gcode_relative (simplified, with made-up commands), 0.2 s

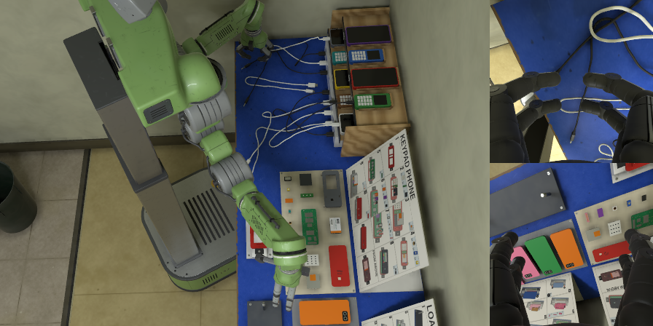R 98 -601 1007, 0 0 -100, 70 71 0, 126, tips 18 -74 147, 18 74 147, -18 74 147, -18 -74 147. L 434 231 862, 4 4 -100, 73 -69 0, 24, tips 19 20 131, 18 -20 131, -18 -20 130, -18 20 130. Base. Camera -124 -968 2527, 17 44 -88, 88 -47 -6

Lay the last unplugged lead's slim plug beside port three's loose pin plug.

T2 G91 G1 X6.7 Y-23.8 Z20.9 A-0.8 B0.1 C17.1 S23.7
